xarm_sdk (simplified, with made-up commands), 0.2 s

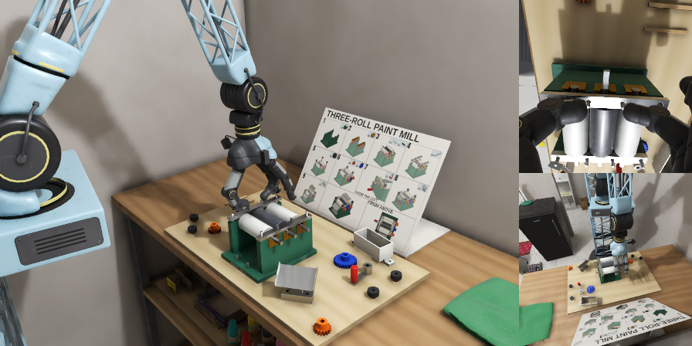R 549 63 139, 2 -2 -100, 98 22 2, 39, tips 0 -32 159, 30 95 176, 0 30 160, -30 95 176. Base. Camera 84 -971 720, 39 83 -41, 89 -45 -6
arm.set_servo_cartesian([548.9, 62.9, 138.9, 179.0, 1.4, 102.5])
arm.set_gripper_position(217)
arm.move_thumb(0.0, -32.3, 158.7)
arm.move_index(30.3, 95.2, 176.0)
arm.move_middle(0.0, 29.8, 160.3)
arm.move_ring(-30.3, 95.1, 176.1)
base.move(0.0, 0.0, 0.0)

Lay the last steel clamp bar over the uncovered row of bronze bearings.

arm.set_servo_cartesian([548.0, 62.8, 133.8, 178.9, 1.4, 102.5])
arm.set_gripper_position(135)
arm.move_thumb(0.0, -22.4, 154.5)
arm.move_index(30.3, 94.9, 176.1)
arm.move_middle(0.0, 14.0, 153.3)
arm.move_ring(-30.3, 94.7, 176.3)
